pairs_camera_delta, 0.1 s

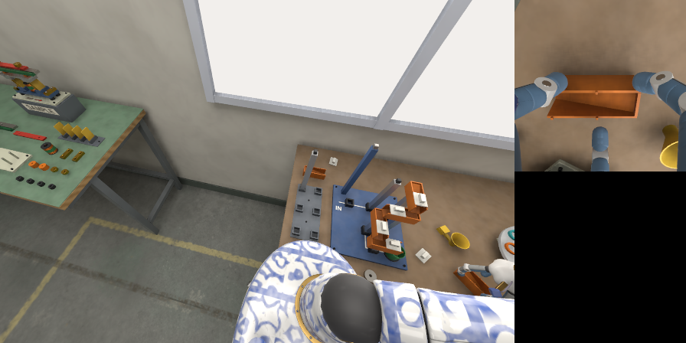R 727 361 678, 1 57 82, 3 -82 57, 69, tips 0 -43 147, 37 21 147, -37 21 147. Base. Camera 813, 0 -57 -82

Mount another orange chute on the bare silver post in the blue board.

position x=+0 y=+9 z=+13 rotation rx=+0.0 ry=+0.1 rz=-0.1 grip=+1 thumb thumb_x=+0 thumb_y=+0 thumb_z=+0 index index_x=+0 index_y=+0 index_z=+0 middle middle_x=+0 middle_y=+0 middle_z=+0 | base forward=+0 left=+0 turn_left=+0.0
